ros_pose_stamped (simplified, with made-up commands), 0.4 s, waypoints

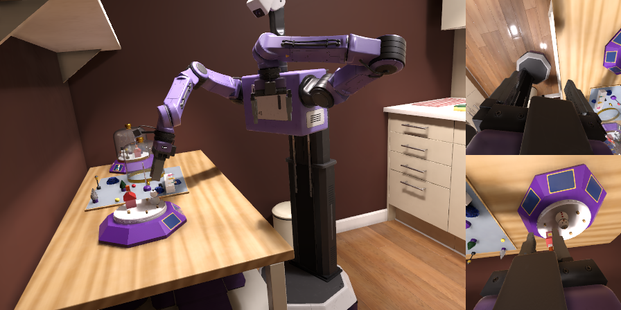R 657 -32 143, 35 -11 -93, 32 95 0, 35. L 361 250 303, 0 0 -100, 71 -71 0, 94. Base. Camera 1094 992 459, -59 -77 -24, -78 62 -10
right_pose: {position: {x: 0.6565, y: -0.0324, z: 0.1429}, orientation: {x: 0.159, y: 0.970, z: -0.029, w: 0.183}}
right_gripper: {position: 0.0354}
left_pose: {position: {x: 0.3610, y: 0.2501, z: 0.3032}, orientation: {x: 0.924, y: 0.383, z: 0.000, w: 0.000}}
left_gripper: {position: 0.0940}
base: {forward: 0.0000, left: 0.0000, turn_left: 0.000}

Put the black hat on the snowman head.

right_pose: {position: {x: 0.5685, y: -0.1766, z: 0.1083}, orientation: {x: 0.186, y: 0.980, z: -0.012, w: 0.073}}
left_pose: {position: {x: 0.3609, y: 0.2497, z: 0.3033}, orientation: {x: 0.924, y: 0.383, z: 0.000, w: 0.000}}
